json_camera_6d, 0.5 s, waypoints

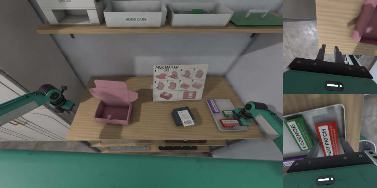R 662 210 791, 0 62 79, 0 79 -62, 68. L -455 122 703, 0 62 79, 99 10 -8, 28. Base. Head 2 52. Camera 778, 0 -61 -79
{"right": {"position": [0.662, 0.210, 0.791], "rotation": [1.000, -0.002, 0.003, 0.003, 0.787, -0.617], "gripper": 0.068}, "left": {"position": [-0.455, 0.122, 0.703], "rotation": [0.124, -0.779, 0.614, 0.992, 0.096, -0.078], "gripper": 0.028}, "base": [0.000, 0.000, 0.000], "head": [0.038, 0.909]}

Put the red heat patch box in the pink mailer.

{"right": {"position": [0.663, 0.214, 0.795], "rotation": [1.000, -0.002, 0.003, 0.003, 0.786, -0.618], "gripper": 0.065}, "left": {"position": [-0.455, 0.123, 0.703], "rotation": [0.124, -0.779, 0.614, 0.992, 0.097, -0.078], "gripper": 0.028}, "base": [0.000, 0.000, 0.000], "head": [0.039, 0.908]}
